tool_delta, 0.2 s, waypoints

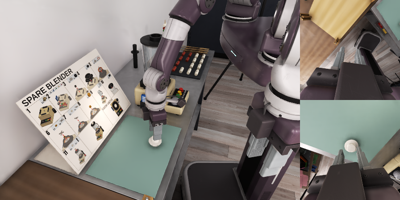R 15 564 580, 0 100 0, -27 0 96, 39. L 203 323 259, 0 100 1, -19 -1 98, 32. Base. Camera 632, 0 58 81, 100 1 0

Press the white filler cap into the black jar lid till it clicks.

R499505510500500498500 L500500500500500500501 B500500500
